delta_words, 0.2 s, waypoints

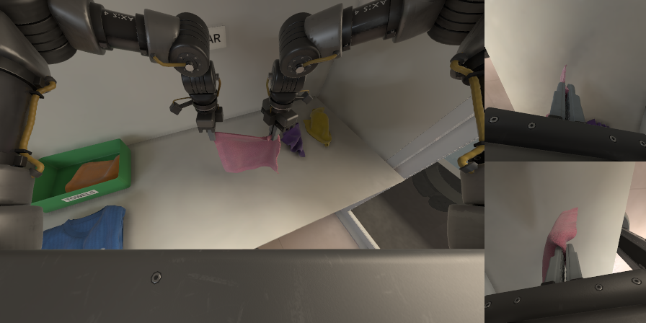R 109 419 393, -1 100 -1, 53 0 -85, 5. L -104 420 392, 0 100 0, 0 0 100, 3. Base. Head 0 56. Camera 746, 0 83 56, 100 0 0

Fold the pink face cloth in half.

R right 2 down 3 near 4 ccw 7 tipright 1 close 1 L down 3 near 4 tipaway 0 close 2 B500500500
